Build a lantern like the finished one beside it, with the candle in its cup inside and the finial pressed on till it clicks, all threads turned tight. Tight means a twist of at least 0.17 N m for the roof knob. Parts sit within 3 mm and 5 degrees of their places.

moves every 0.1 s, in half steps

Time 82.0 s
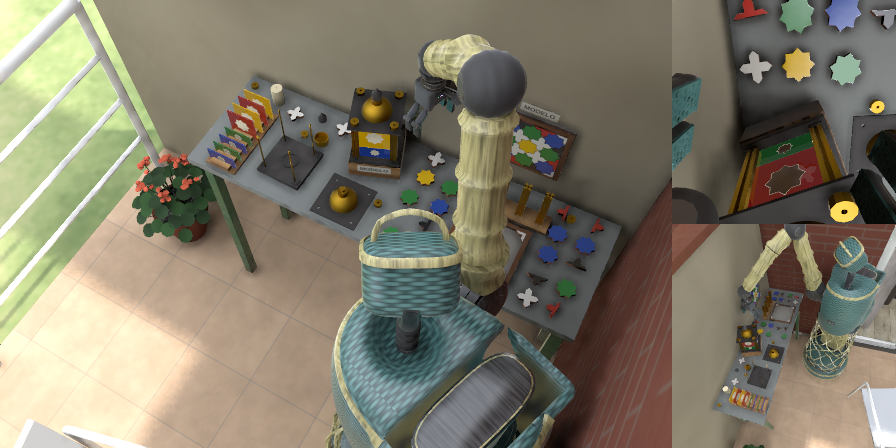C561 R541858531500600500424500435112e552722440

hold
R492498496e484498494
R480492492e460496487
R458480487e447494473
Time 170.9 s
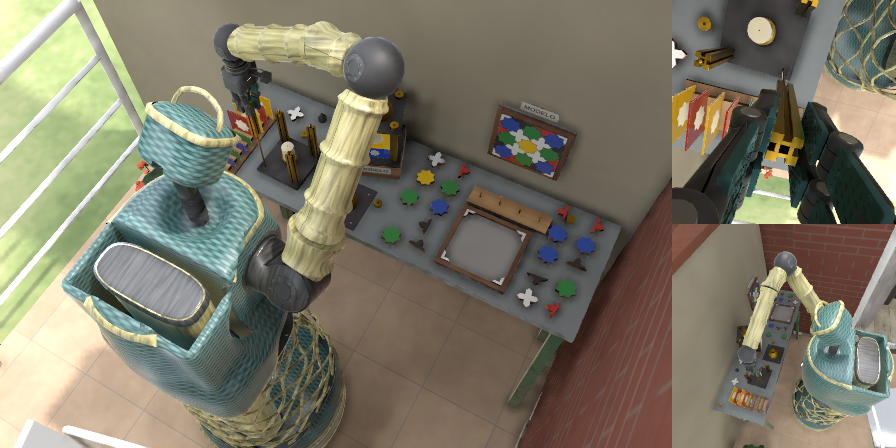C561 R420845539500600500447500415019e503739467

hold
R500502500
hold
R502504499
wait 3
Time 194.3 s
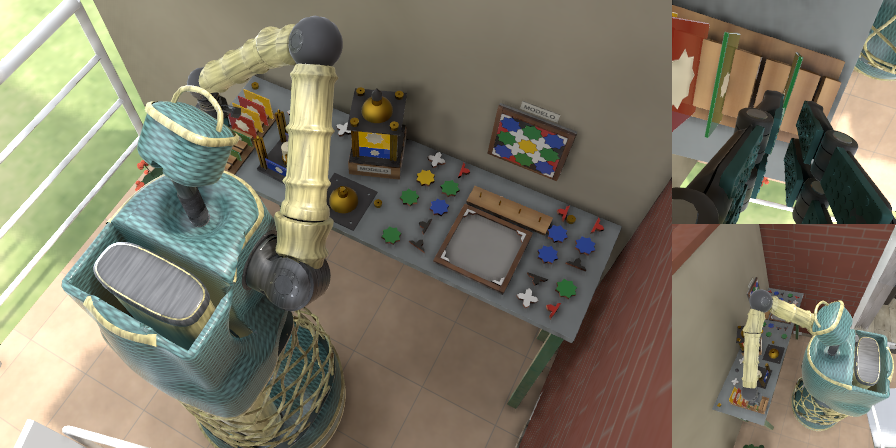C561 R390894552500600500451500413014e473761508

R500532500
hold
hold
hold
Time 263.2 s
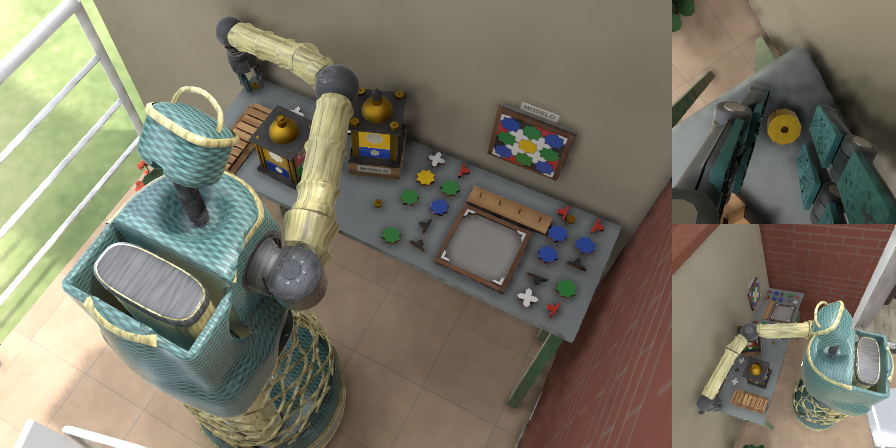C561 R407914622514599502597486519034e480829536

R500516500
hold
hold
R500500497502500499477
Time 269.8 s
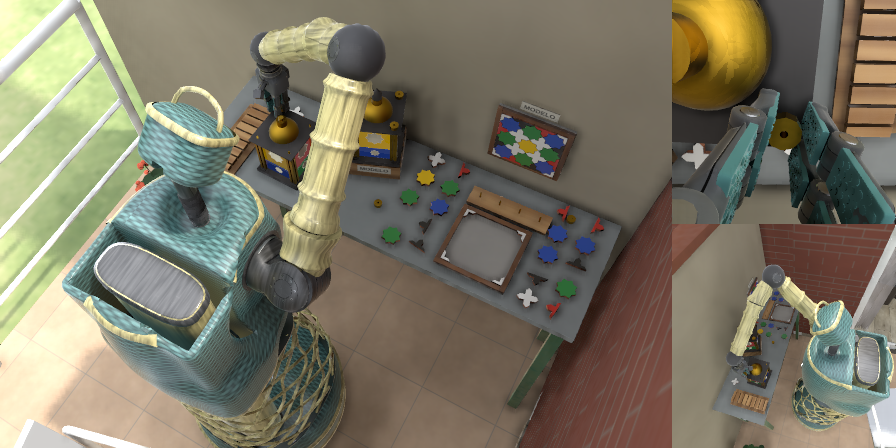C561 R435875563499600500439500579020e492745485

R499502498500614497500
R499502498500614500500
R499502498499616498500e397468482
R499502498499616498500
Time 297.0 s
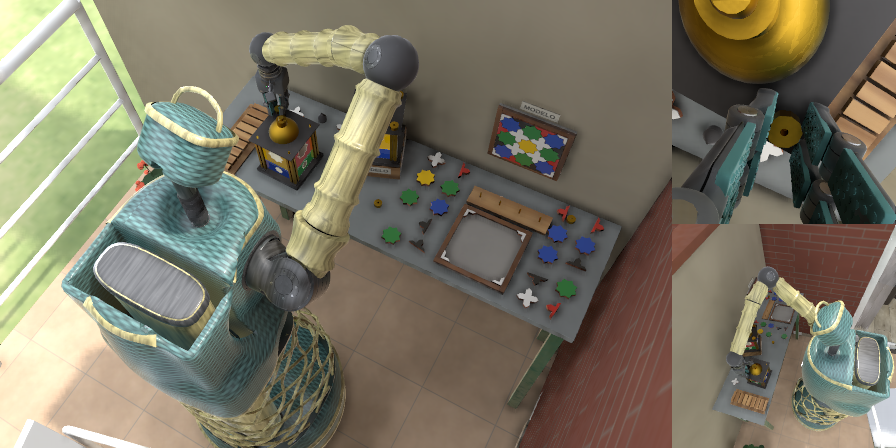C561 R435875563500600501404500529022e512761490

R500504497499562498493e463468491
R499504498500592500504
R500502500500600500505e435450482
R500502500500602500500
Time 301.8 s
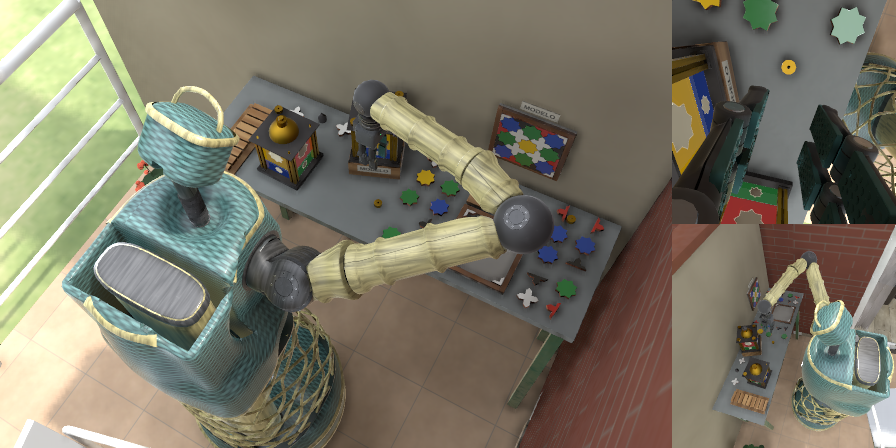C561 R503863504500600500447500415034e574792408

R515584486e516538495
R508590494e515534509
R502590499500502500500e512532521
R498590501
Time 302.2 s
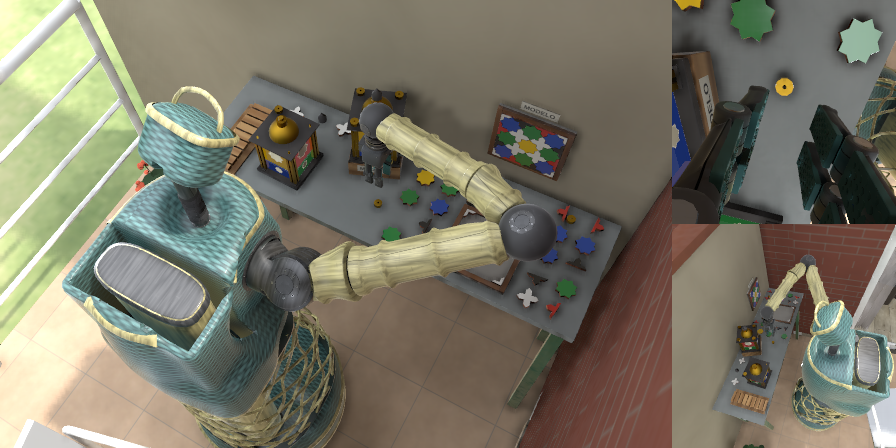C561 R506879503500600500450500414034e577800409

R498590501
R498590501e511532527
R499578498e508532524
R499560498e506524518
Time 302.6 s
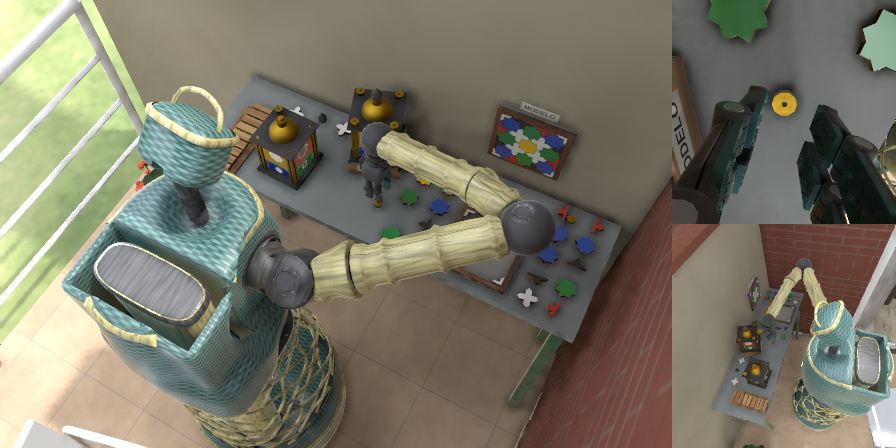C561 R506900503500600500449500414034e579806415

R499534498
R497514500
hold
hold
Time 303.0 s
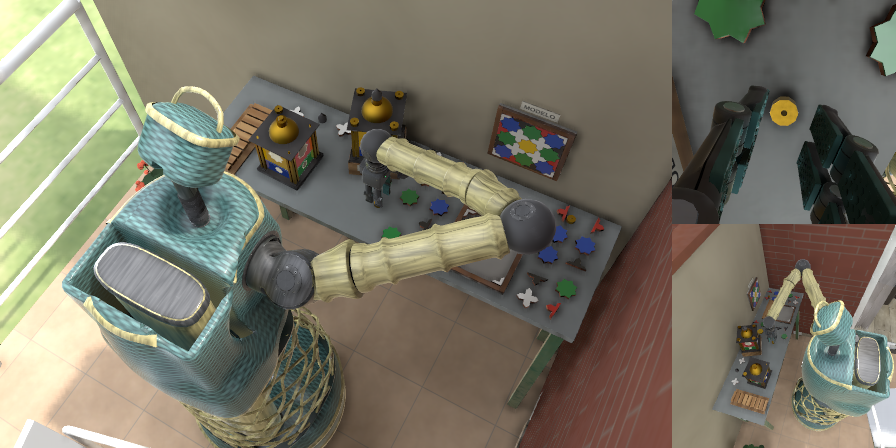C561 R505905503500600500449500414034e580807417

hold
R500514500
R500526500
R500536500
R500538500
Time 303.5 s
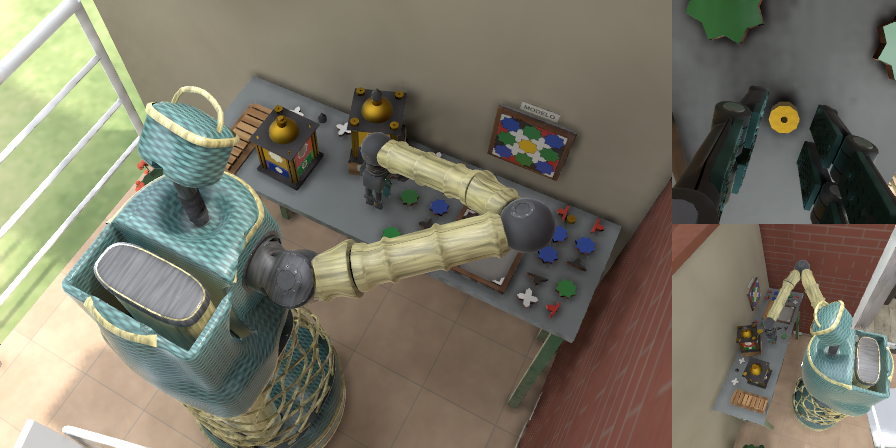C561 R506909503500600500449500414034e580809419

R498536501
R498528501e505516509
R500516500
hold
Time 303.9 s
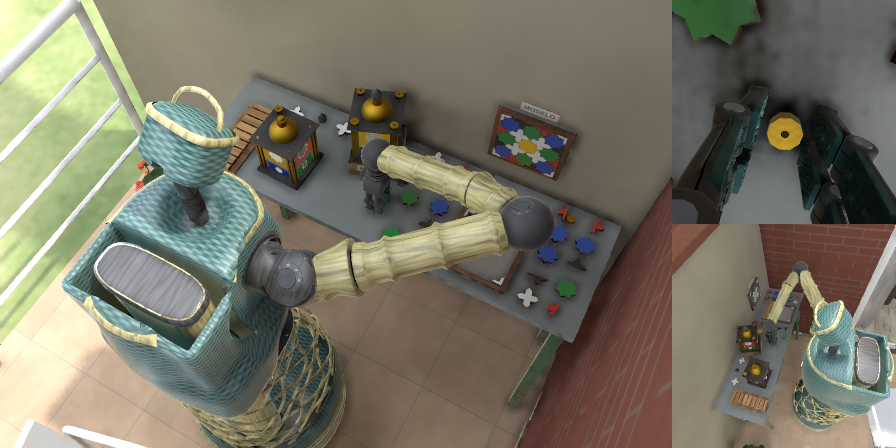C561 R505915503500600500449500414034e581812421

hold
R497500500500500500476
hold
hold
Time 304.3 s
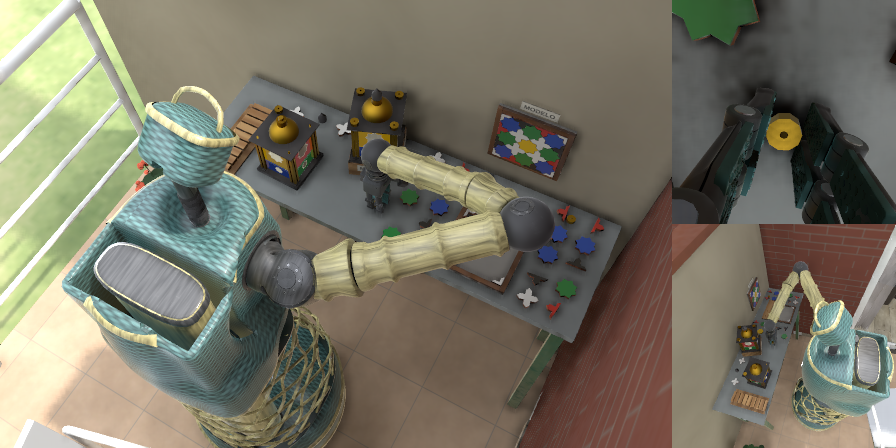C561 R505915503500600500449500414020e581812421

R500502500
hold
hold
R500486500
R500466500
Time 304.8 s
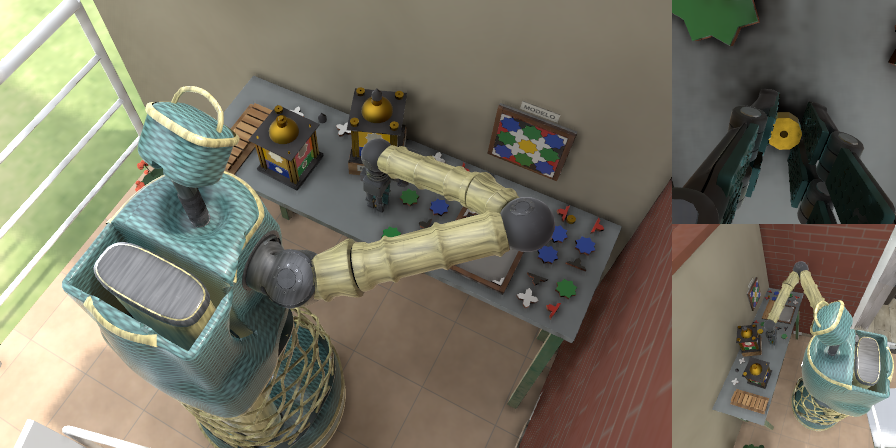C561 R506914503500600500449500414019e581811420

R498434501
R498410501e493466468
R498396501e490466465
R500394500e489464466
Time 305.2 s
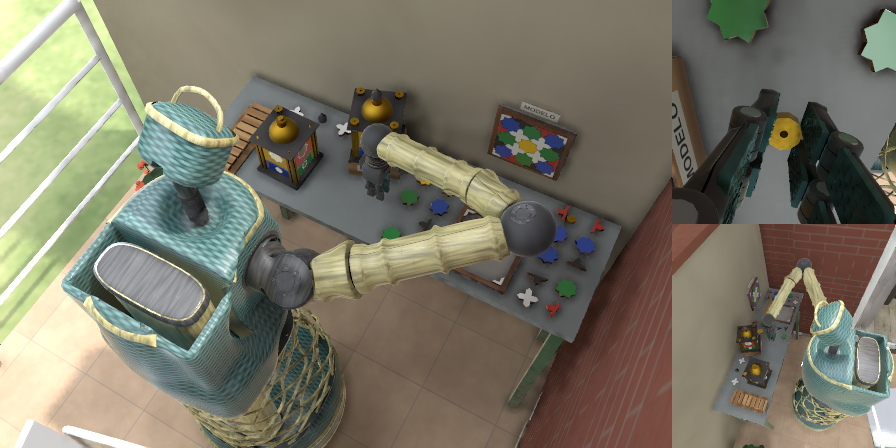C561 R506896503500600500449501414019e579804413

R500392500e487462467
R497392502e485460474
R491396507e483458488
R484404515498496501500e482456504
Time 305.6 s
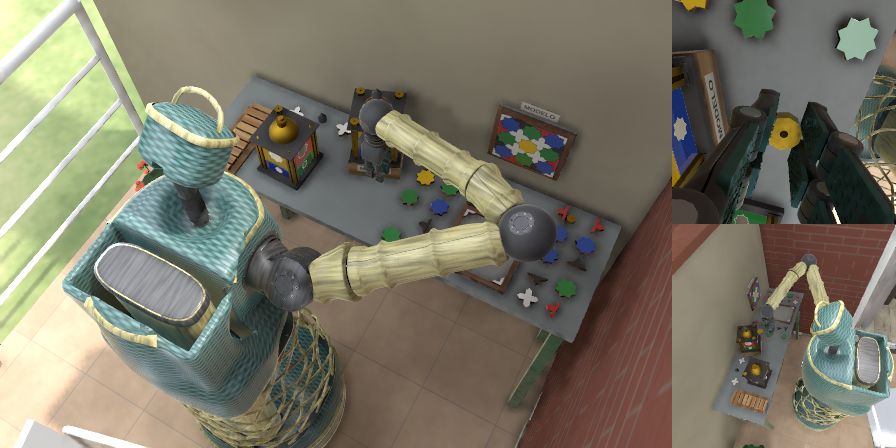C561 R505873503500600501449501414019e576796407

R477428523497474500500e484462522
R474450528499452498500e487472535
R469468532500438500500e490482546
R464476535501432502500e491486550
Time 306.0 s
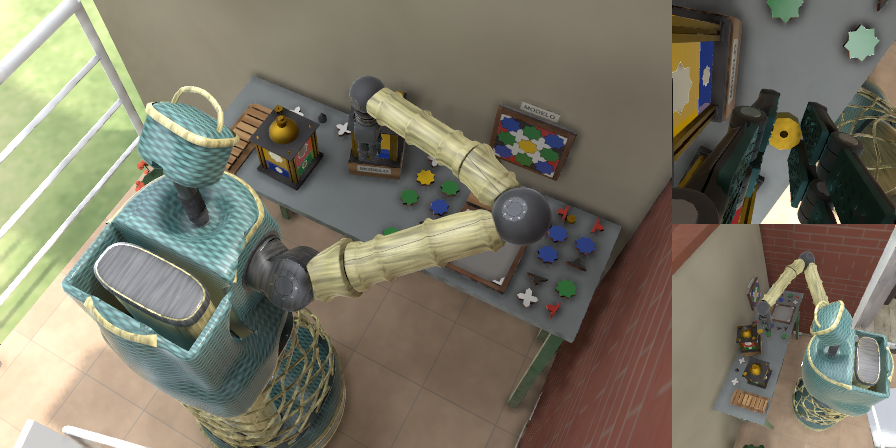C561 R499860508500600500478500403019e573789414

R460484536500428500500e492490557
R460490539500428500500
R456494542500430500500
R456494542501428502500e488498565
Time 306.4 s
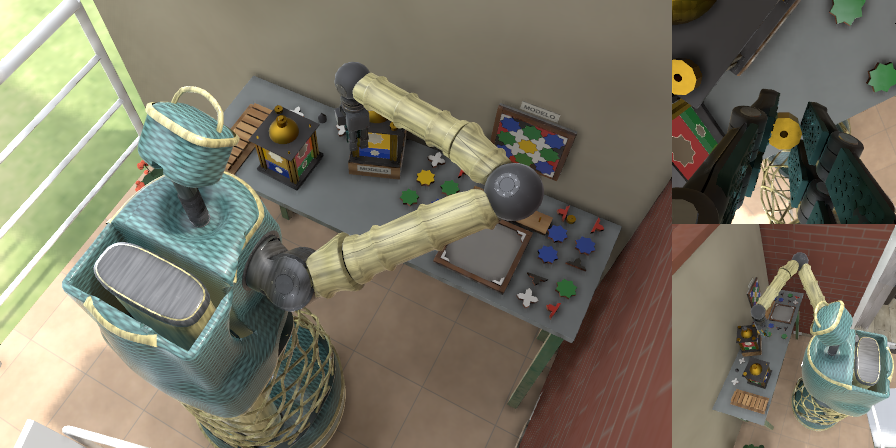C561 R491857517501600500530499405019e570787428

R456494542501428502500e488502565
R456496542500430500500e486504567
R456496542500430500500e485506568
R454496541500428500500e485506565
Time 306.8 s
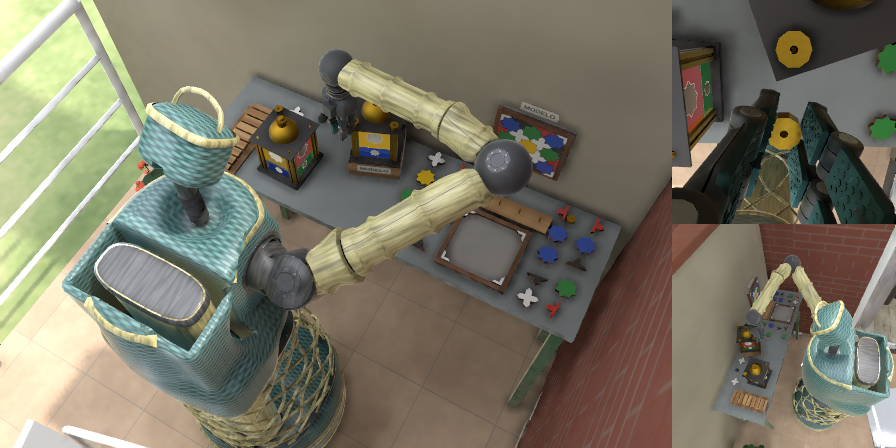C561 R481855526501600500575499434019e567787443

R456494542501428502500e484508564
R456494542501430502500e481510563
R456496542500430500500e481512563
R457498539500430500500e480514562
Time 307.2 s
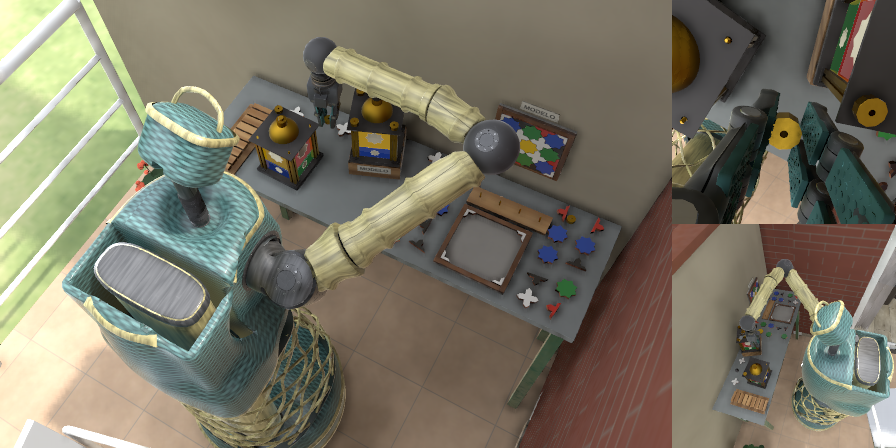C561 R472854535500600500598500482019e563789457

R461498538501430502500e482516555
R466502531501430502500e485520549
R473508527500432500500e487524545
R476514524500436500500e489526541
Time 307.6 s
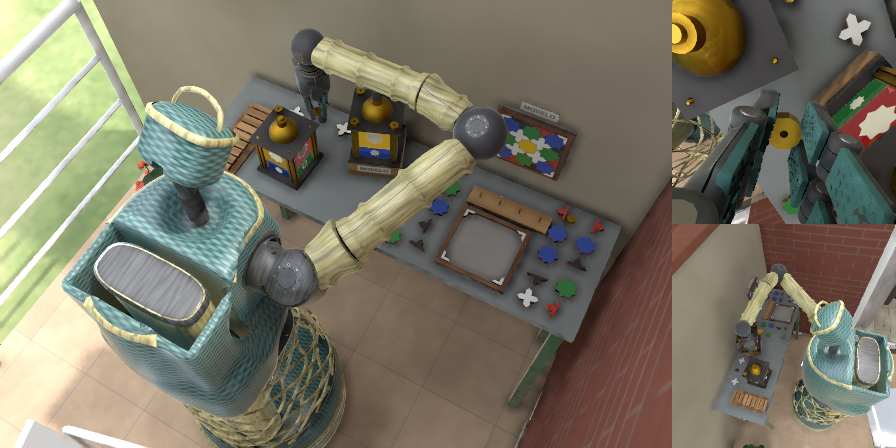C561 R464854542500600500594500533019e559793468

R474524525500450500500e488524540
R473532524500470500500e487520538
R476548518500486500500e489524534
R484556515e494526528
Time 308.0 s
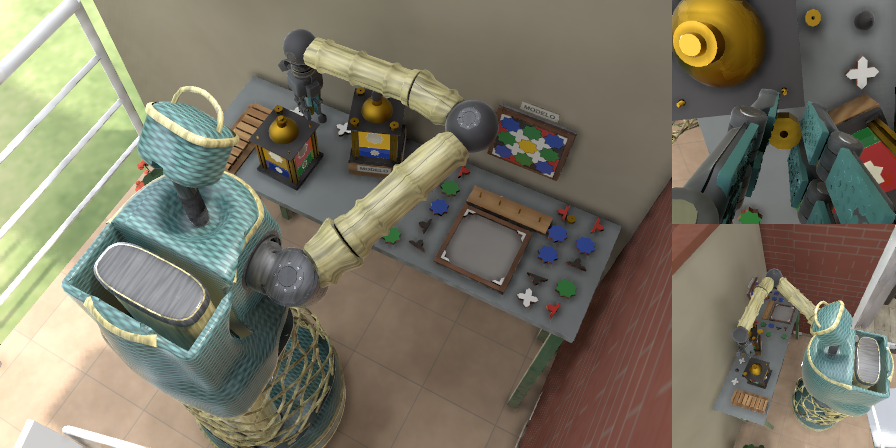C561 R459861547500600499583500556019e556798477

R491554507
R497540502
R497522500
R500508500
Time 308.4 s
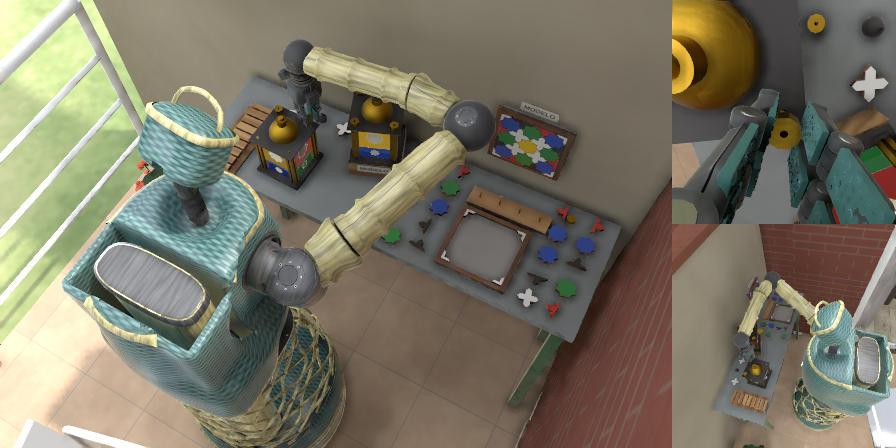C561 R458869548500600499583500557019e556802480

R500502500
hold
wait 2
R500508500
R500514500
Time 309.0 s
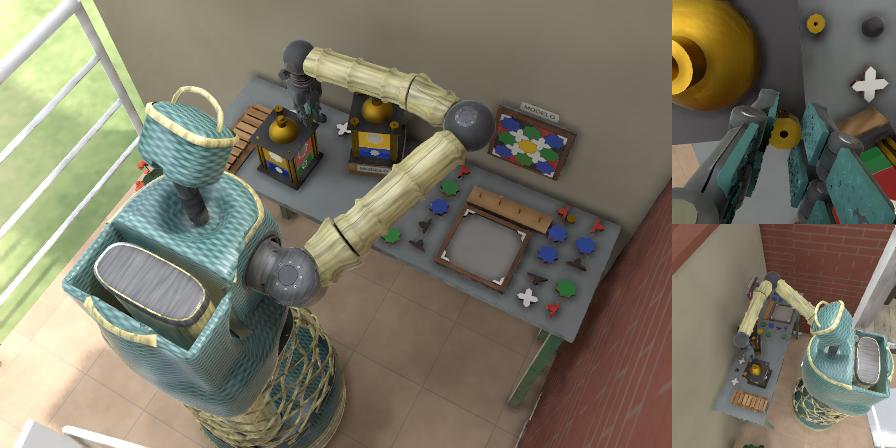C561 R458870548500600500583500556019e556802480

R499520498
R499522498
R500520500
R500516500e502512503
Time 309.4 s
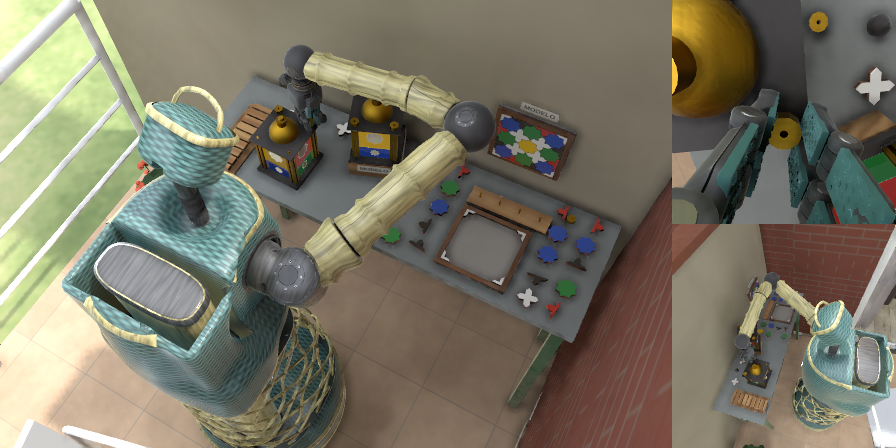C561 R458874548500600499583500556019e556803480

R500510500
hold
hold
R500504500502544499507e498488497
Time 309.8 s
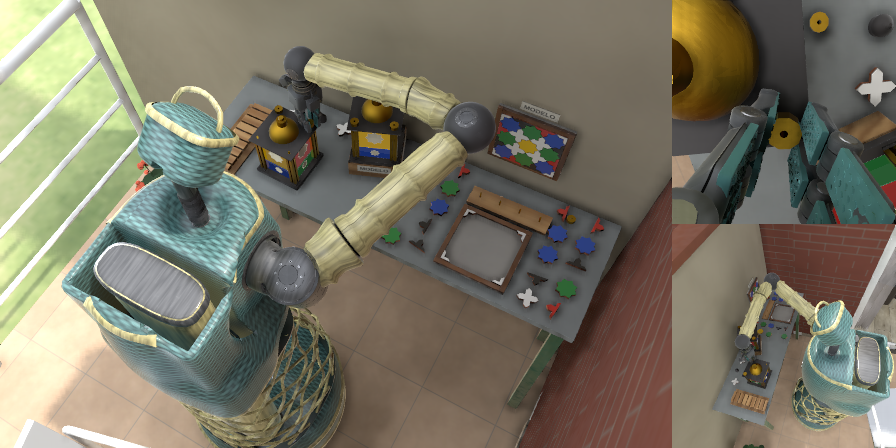C561 R458875548500600500583500556019e557805480

R501504502502588499500
R501504502500604500500e491466492
R501504502500606500500e491470495
R501504502500608500500
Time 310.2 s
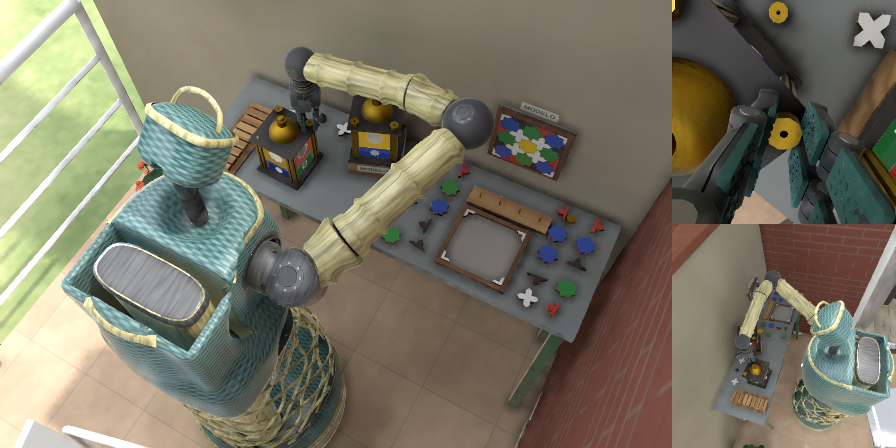C561 R458875548500600500599500490020e555798479

R501504502500606500500e487464493
R500504500500606500500e485466494
R500504500500606500500e482462494
R500504500499606498500e481460495
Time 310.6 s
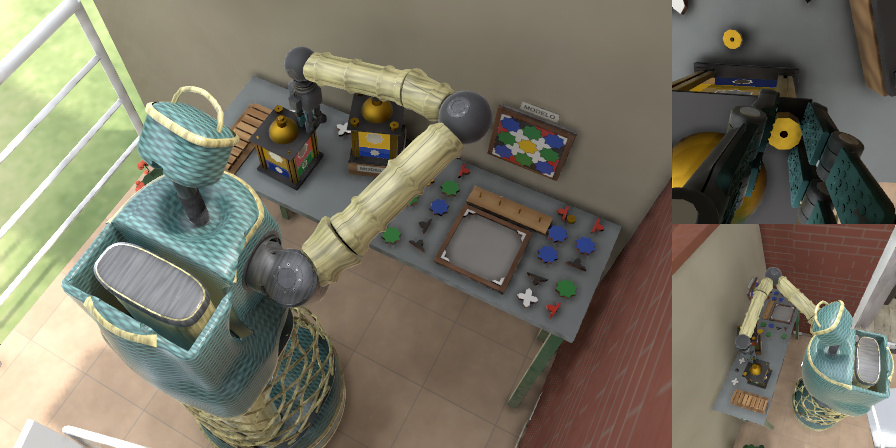C561 R458875548500600500563500422020e552790477

R500504500499606498500
R501504502500606500500e478460494
R500504500500608500500
R500504500499608498500e472454494
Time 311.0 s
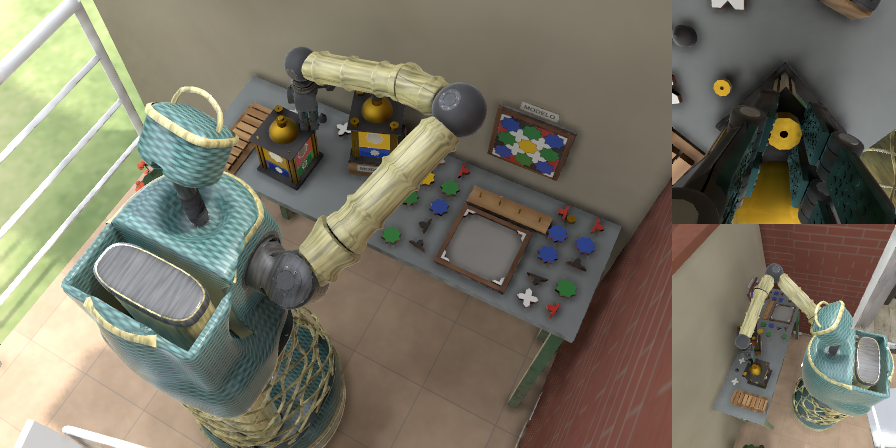C561 R458875548499600500488500401020e547781475

R500504500499610498500
R500504500499610498500e467452493
R500504500499610498500
R500504500500610500500e461448492
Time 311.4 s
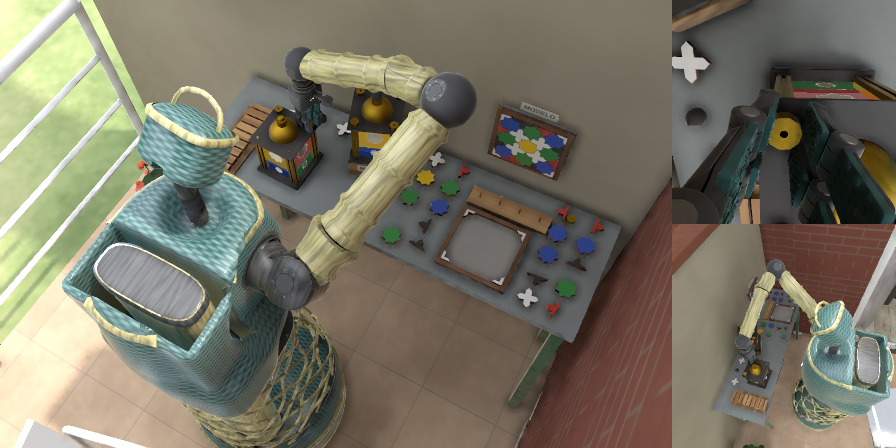C561 R458875548500600500426500433020e540770474

R500504500500612500500e457446490
R500502500499616498500e448442492
R500502500499616498500
R500502500499614498500e434438490
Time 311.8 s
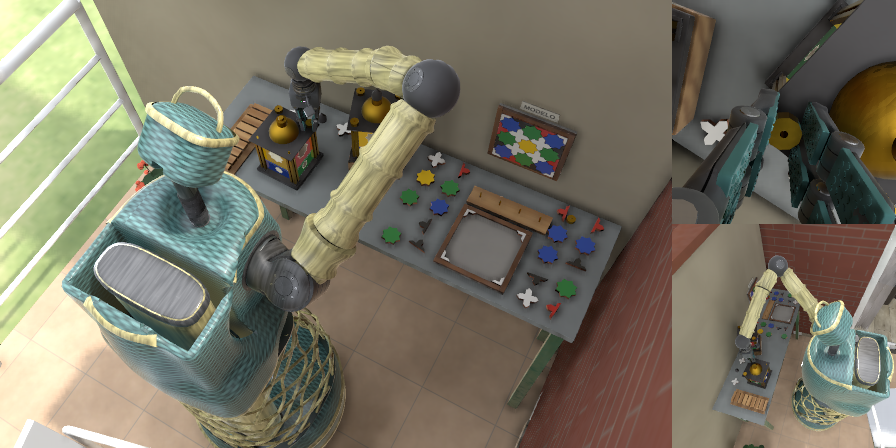C561 R458875548500600500402500522020e530758471

R500502500499616498500e430440491
R500502500499616498500e421440490
R500502500500616497500e414440491
R500502500500616497500
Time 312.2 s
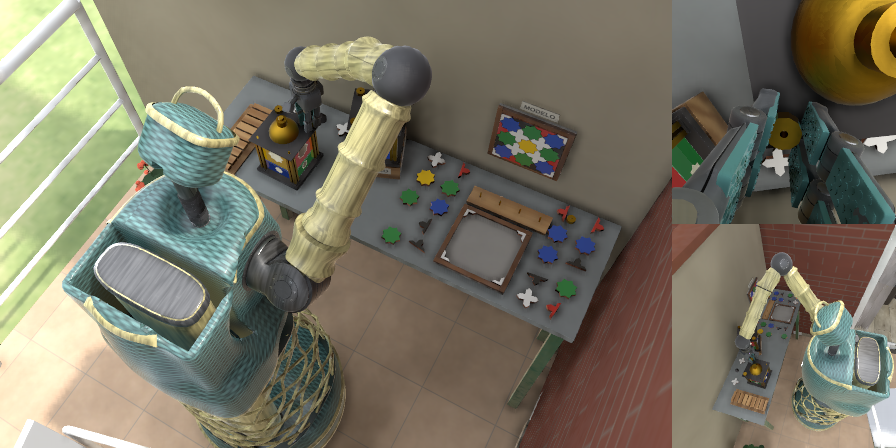C561 R458875548500600500454500589020e514746469

R500502500499614498500e401444494
R500502500499614498500e398450493
R500502500499616498500e392456495
R500502500500616497500e388462496
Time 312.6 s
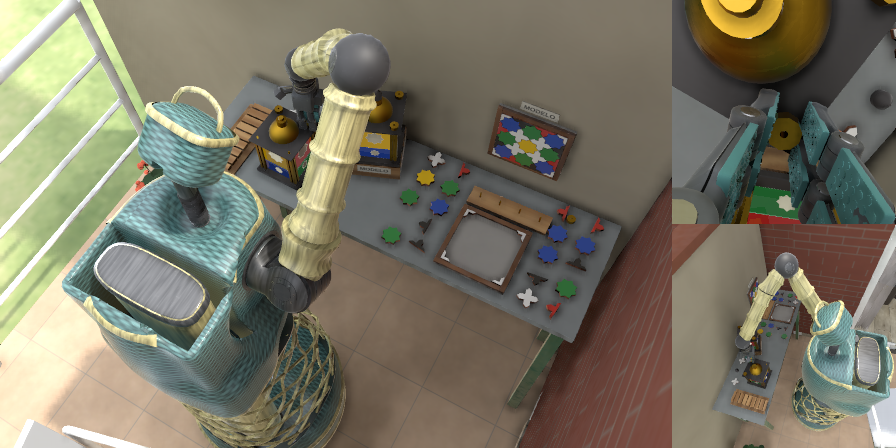C561 R458875548499600500537500593020e493735468

R500502500500616497500
R500502500499614498500e386474497
R500502500499580498500
R500502500500534497500
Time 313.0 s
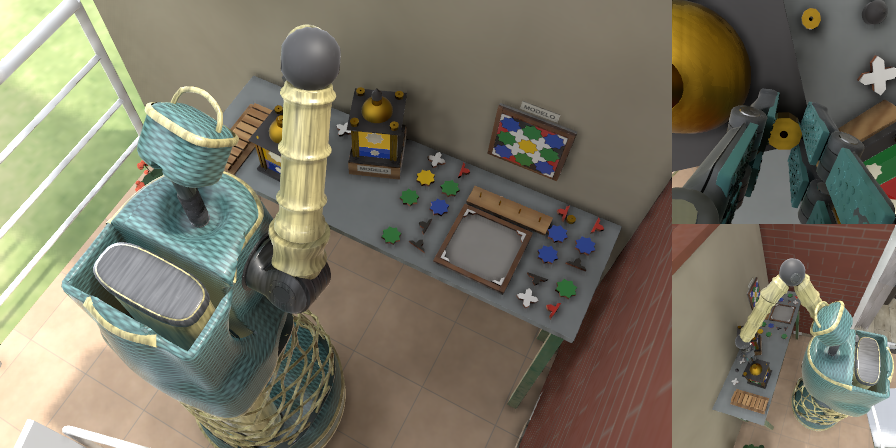C561 R458875548499600500589501545020e472730467

hold
hold
R501502502499500498510
R501502502500500500508
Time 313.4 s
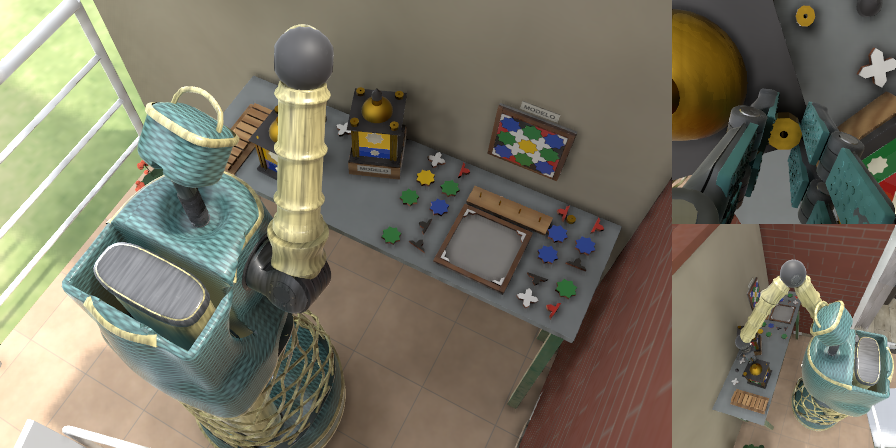C561 R458875548500600500593500538020e470729467

R500502500500498500500
hold
R500498500500486500500
R498488501500446500500e557504491
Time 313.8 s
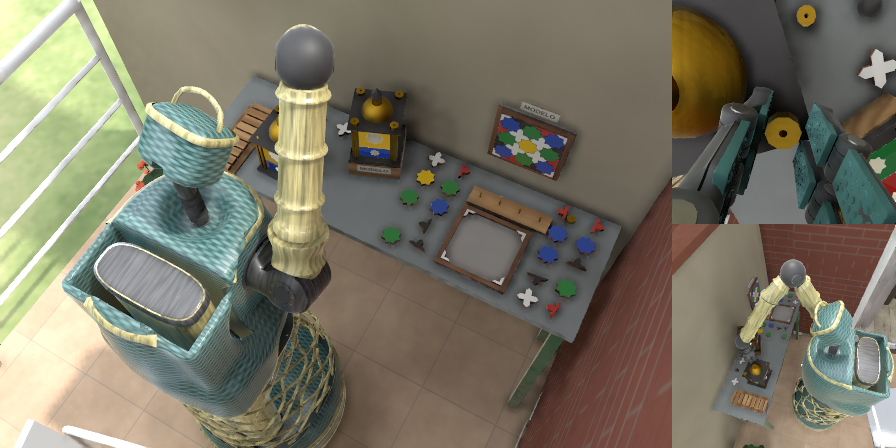C561 R458875548500600500591500542028e472729467

R500482500500408500500e595512489
R504488499500392500500e606522493
R502498499500390500500e605532502
R497502500500390500500
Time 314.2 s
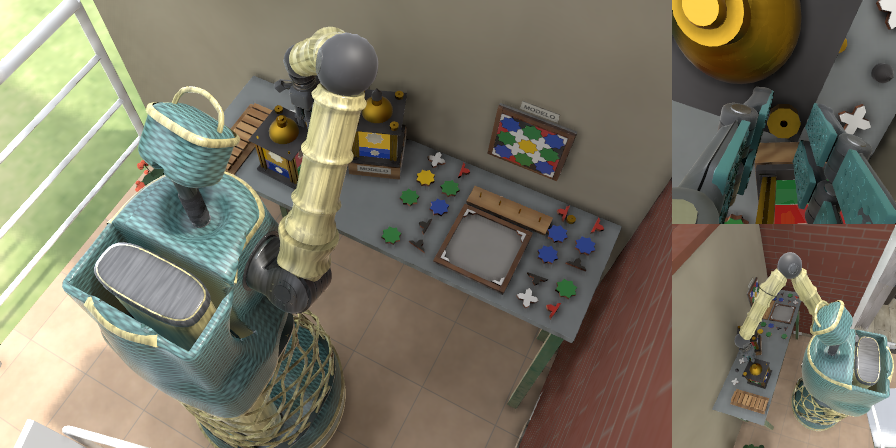C561 R458872548500600500538500592028e493734465

R498502501500388500500e600544508
R500502500500390500500e600552511
R500502500500390500500
R498502501500390500500e585558512
